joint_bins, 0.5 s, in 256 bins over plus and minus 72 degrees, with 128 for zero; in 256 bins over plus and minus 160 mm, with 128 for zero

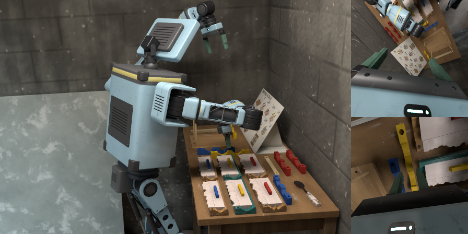R joints 85 34 -93 113 66 -87 -69, 405 -136 74, 11 -7 -99, -51 -86 1, 33. L joints 142 -1 -74 61 118 -103 83, 383 -82 589, 14 -25 -96, -13 96 -26, 110. Torso joints 501. Base. Camera -819 -1577 877, 50 81 -32, 84 -54 -5

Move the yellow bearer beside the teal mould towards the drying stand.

126 127 127 125 126 130 128 76 128 128 128 128 128 128 128 255 128 128 128 128
